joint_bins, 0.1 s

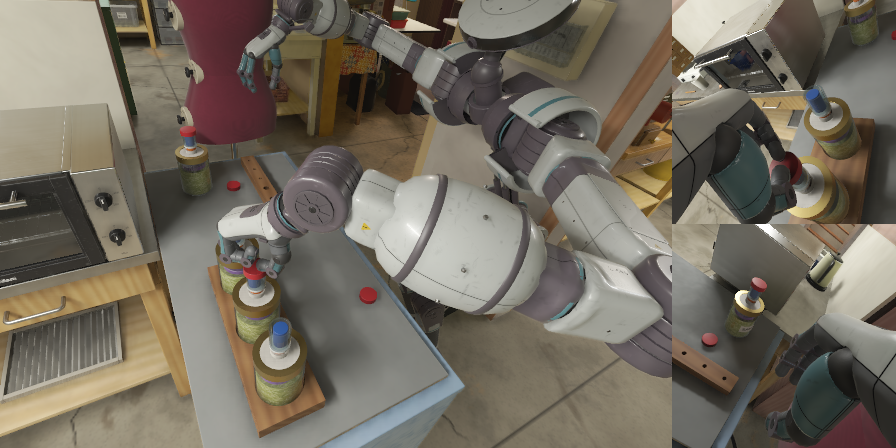R joints 134 79 -87 117 -95 70 -155, 658 -382 257, 0 -1 -100, 96 26 0, 47, tips 22 24 153, 34 91 155, 9 92 155. L joints 124 68 -83 101 95 -62 -3, 759 352 207, 1 0 -100, -82 58 -1, 0, tips 24 -44 131, 27 -73 133, 9 -54 89. Torso joints 394. Camera 783 772 673, -27 -71 -64, -96 27 11

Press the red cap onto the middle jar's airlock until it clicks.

128 128 128 128 128 128 128 101 128 128 128 128 128 128 128 128 128 129 127 129 127 128 126 128 0 128 128 128 128 128 128 128 128 127 128
